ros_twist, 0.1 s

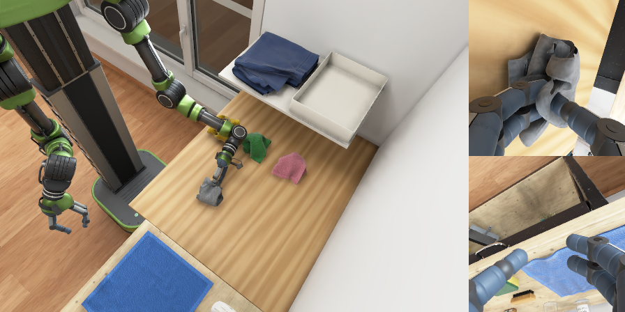R 376 -362 231, 41 -11 -91, 33 94 4, 37, tips 0 -27 146, 12 27 146, -12 27 146. L 566 132 52, 18 -73 -66, 15 -64 75, 0, tips 0 7 145, 12 -6 147, -12 -5 147. Base. Camera 953 -297 1241, -30 43 -85, 77 64 5

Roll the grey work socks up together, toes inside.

right_twist: {linear: {x: 0.000, y: 0.000, z: 0.000}, angular: {x: 0.00, y: 0.00, z: 0.00}}
right_gripper: {position: 0.037}
right_thumb: {thumb_x: 0.000, thumb_y: 0.000, thumb_z: 0.000}
right_index: {index_x: 0.000, index_y: 0.000, index_z: 0.000}
right_middle: {middle_x: 0.000, middle_y: 0.000, middle_z: 0.000}
left_twist: {linear: {x: -0.003, y: 0.016, z: -0.008}, angular: {x: 0.09, y: 0.06, z: 0.00}}
left_gripper: {position: 0.000}
left_thumb: {thumb_x: 0.000, thumb_y: 0.000, thumb_z: 0.000}
left_index: {index_x: 0.000, index_y: 0.000, index_z: 0.000}
left_middle: {middle_x: 0.000, middle_y: 0.000, middle_z: 0.000}
cmd_vel: {linear: {x: 0.000, y: 0.000}, angular: {z: 0.00}}
